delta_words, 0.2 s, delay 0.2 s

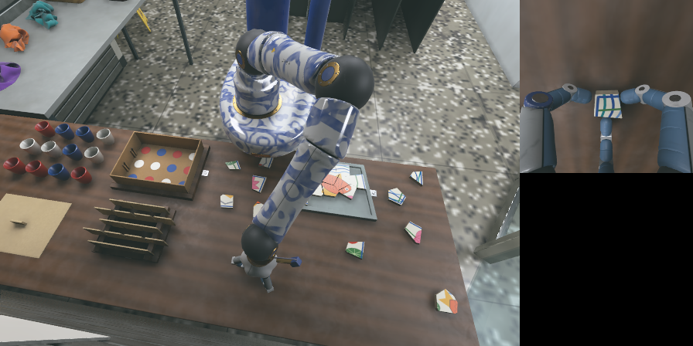R -5 748 151, -1 100 0, -59 -1 -81, 45, tips 0 -31 133, 26 15 132, -27 15 133. Base. Camera 753, 0 85 53, 100 0 0

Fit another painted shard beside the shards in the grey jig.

R right 0 close 23t500509500i494497500m506496500 B500500500
